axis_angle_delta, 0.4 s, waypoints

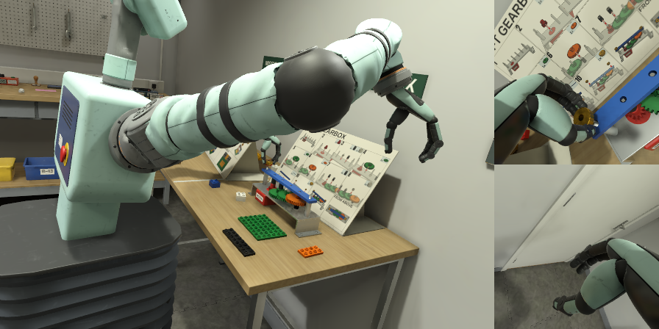R 449 -461 342, 0 0 -100, 51 -86 0, 46, tips 13 10 105, 20 68 106, 5 69 106. L 580 77 136, 0 0 -100, -99 10 0, 21, tips 13 -21 104, 20 -54 105, 5 -54 105. Base. Camera -141 -779 466, 56 77 -30, 82 -55 13

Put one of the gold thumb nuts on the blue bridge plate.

right position: 0.0 0.0 0.0; rotation: -0.99 -0.13 0.00 0.1; gripper: 4.6; thumb: 0.0 0.0 0.0; index: 0.0 0.0 0.0; middle: 0.0 0.0 0.0
left position: -0.2 0.0 -0.8; rotation: -0.18 -0.98 -0.02 0.5; gripper: 0.6; thumb: 0.1 -1.3 -0.4; index: -0.1 0.7 -0.2; middle: 0.0 0.6 -0.2
base: 0.0 0.0 0.0
